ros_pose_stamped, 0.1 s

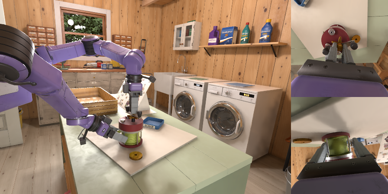R 492 203 52, 66 50 -56, -60 80 0, 81. L 550 211 171, 0 0 -100, 37 -93 0, 20. Base. Camera 651 -466 394, -7 97 -23, 100 8 4
right_pose: {position: {x: 0.4920, y: 0.2033, z: 0.0517}, orientation: {x: -0.281, y: 0.838, z: 0.149, w: 0.444}}
right_gripper: {position: 0.0805}
left_pose: {position: {x: 0.5502, y: 0.2105, z: 0.1712}, orientation: {x: -0.982, y: -0.190, z: -0.001, w: 0.001}}
left_gripper: {position: 0.0197}
base: {forward: 0.0000, left: 0.0000, turn_left: 0.000}

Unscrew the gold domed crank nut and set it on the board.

right_pose: {position: {x: 0.4921, y: 0.2033, z: 0.0516}, orientation: {x: -0.280, y: 0.838, z: 0.149, w: 0.443}}
right_gripper: {position: 0.0706}
left_pose: {position: {x: 0.5504, y: 0.2106, z: 0.1719}, orientation: {x: -0.864, y: -0.503, z: -0.001, w: 0.001}}
left_gripper: {position: 0.0000}
base: {forward: 0.0002, left: 0.0000, turn_left: 0.000}
